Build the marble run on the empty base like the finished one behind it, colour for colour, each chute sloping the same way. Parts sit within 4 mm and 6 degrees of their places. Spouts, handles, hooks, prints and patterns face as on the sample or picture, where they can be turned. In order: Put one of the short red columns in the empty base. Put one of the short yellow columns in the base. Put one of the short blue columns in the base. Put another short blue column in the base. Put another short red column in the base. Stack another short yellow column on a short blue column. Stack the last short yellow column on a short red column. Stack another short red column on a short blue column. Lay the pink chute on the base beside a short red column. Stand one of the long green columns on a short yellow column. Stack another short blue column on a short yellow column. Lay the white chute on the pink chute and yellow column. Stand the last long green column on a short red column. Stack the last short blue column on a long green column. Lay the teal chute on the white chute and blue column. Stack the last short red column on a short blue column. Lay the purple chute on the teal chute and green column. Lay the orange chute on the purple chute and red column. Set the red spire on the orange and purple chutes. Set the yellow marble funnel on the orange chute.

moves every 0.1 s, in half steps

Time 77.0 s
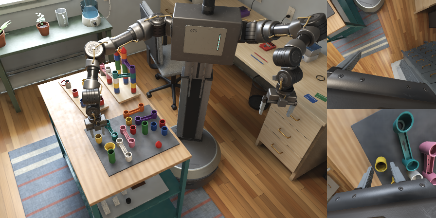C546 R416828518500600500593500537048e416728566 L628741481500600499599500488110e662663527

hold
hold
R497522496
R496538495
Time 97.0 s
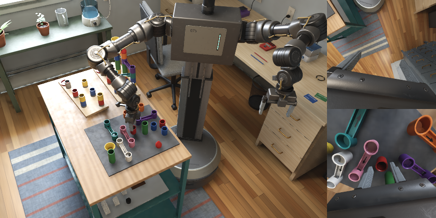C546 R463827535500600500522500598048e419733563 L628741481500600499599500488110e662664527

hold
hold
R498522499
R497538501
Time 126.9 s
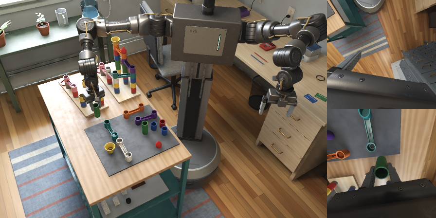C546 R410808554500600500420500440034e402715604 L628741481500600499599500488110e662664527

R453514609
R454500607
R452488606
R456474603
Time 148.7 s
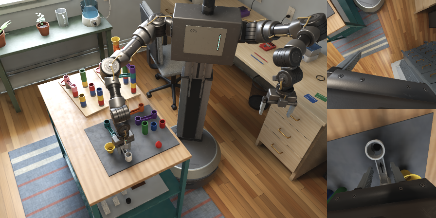C546 R453838499500600500414500449048e437738544 L629741481500600499599500488110e662663527

R498506495
hold
hold
R497504496500500500460
R497504496500500500460
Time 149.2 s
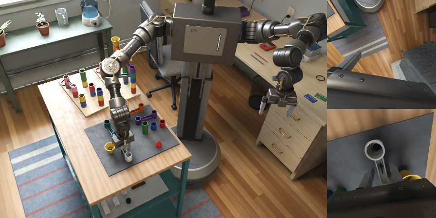C546 R453838499500600500414500449036e437738544 L629741481500600499599500488110e662663527

R498504495500500500460
R498506495500500500472
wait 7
R498508495
hold
hold
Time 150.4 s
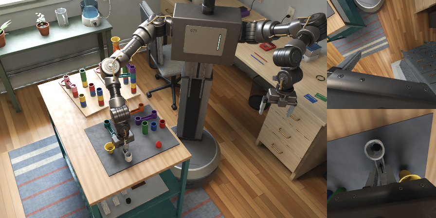C546 R453838499500600500414500449021e437738544 L629741481500600499599500488110e662663527

R498492495
R497474496
R496444498500504500500
R492424507502510501500
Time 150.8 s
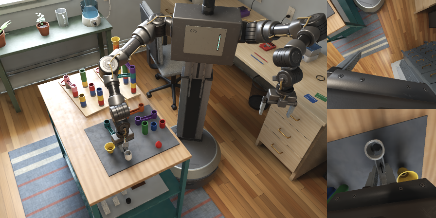C546 R453832499500600500413500450021e435734545 L628742481500600499599500488110e662663527

R476414523502526501500
R457418547503544499500
R442430566501560498500e411444590
R432442579501570498500e412442600
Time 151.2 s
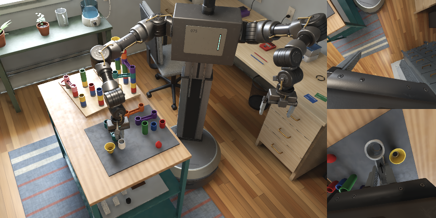C546 R446815508499600500403499475021e423724555 L629742481500600499599500488110e662663528

R430456585501576498500e419452609
R429464587501578498500e426466617
R429470587503578499500
R427476586502580501500
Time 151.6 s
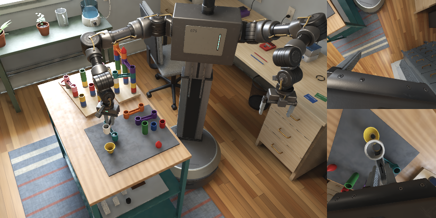C546 R432807525500600500404500527021e411718573 L628741481500600499599500488110e662663527

R427480586502580501500
R427482586500580500500
R426486587501578498500
R429488587501578498500
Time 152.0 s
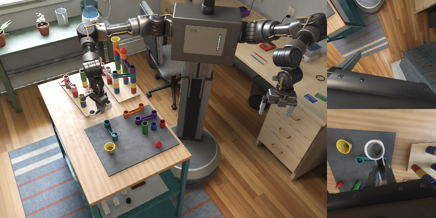C546 R418802543500600500432500573021e403716594 L628741481500600499599500488110e662663527

R429492587500578500500
R429494587502578501500
R427496586502578501500
R427498586500580500500
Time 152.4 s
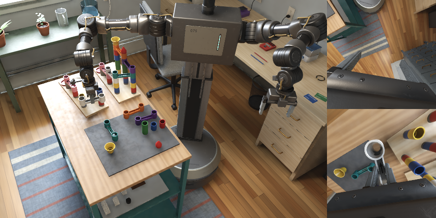C546 R403800561500600500480500598021e401715614 L629741481500600499599500488110e662663527

R427502586500578500500
R427504586500578500500
R427506586500578500500
R429512587502578501500
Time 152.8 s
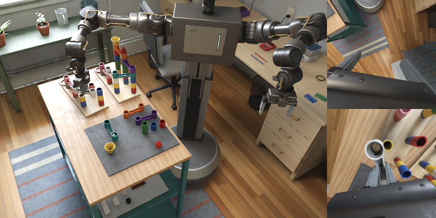C546 R389801578500600499533501594021e402713630 L628741481500600499599500488110e662663527

R429520587503578499500
R432526580500572500500
R445534564500556500500
R464540542500538500500
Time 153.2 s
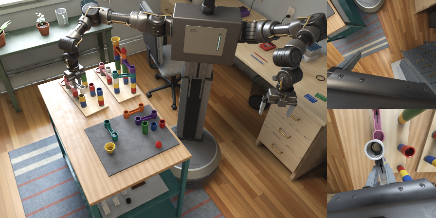C546 R376805595501600500574500568021e404712638 L628741481500600499599500488110e662663527

R481538519502520501500
R494528503
R499516497
hold
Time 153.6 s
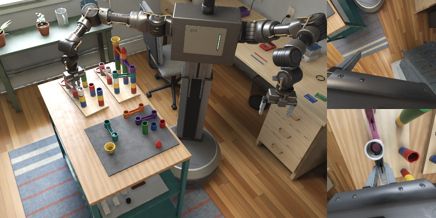C546 R374811597500600500579500561021e404713637 L628742481500600499599500488110e662663527

hold
hold
R499502497
hold
hold
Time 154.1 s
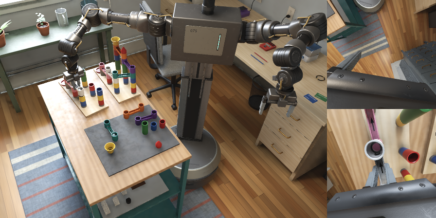C546 R374811597500600500579500561021e404713637 L628741481500600499599500488110e662663527

R499500497
hold
R501500498
hold
